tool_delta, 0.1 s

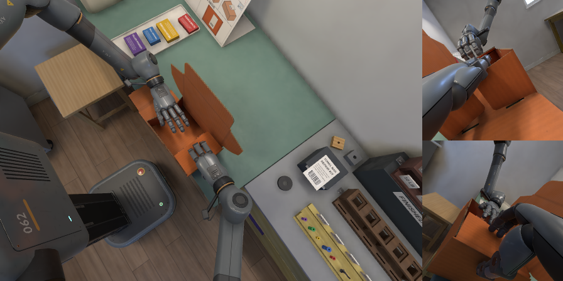R -2 729 106, -24 88 40, -45 -47 76, 59, tips 17 9 124, 27 85 125, 6 85 125, -16 85 121. L -124 805 273, 16 87 -47, -53 48 70, 26, tips 55 -105 73, 33 -142 96, 6 -153 102, -22 -144 97. Base. Camera 1595, 5 97 23, 100 -6 0

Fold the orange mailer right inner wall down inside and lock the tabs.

R497501503505500500499t500501500i500500500m500500500r500501500 L503512515499500499501t501500501m500499500r501500500 B500500500
